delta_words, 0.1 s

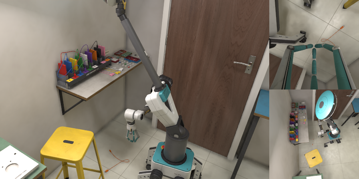R 47 1386 1439, 13 99 4, -82 9 56, 7, tips 0 -11 199, 8 4 198, -8 5 198. Base. Camera 1737, 2 52 85, 100 -4 0

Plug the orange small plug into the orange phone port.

R left 4 down 4 away 4 tipaway 1 cw 1 tipright 2 open 6t500498501i503502502m497502502 B500500500
